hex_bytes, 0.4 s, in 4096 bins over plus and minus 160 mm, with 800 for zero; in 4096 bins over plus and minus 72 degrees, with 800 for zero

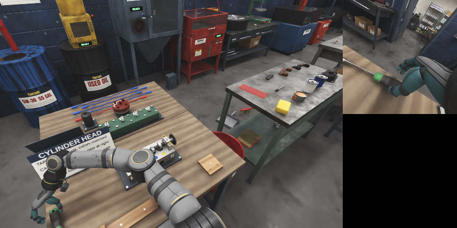R -448 692 225, 19 94 -28, -84 1 -55, 46, tips 13 10 104, 20 69 105, 5 69 105. Base. Camera 754, 0 65 76, 100 0 0

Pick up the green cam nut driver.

7D18179688238017A26C2800800800800800800800800800800800800
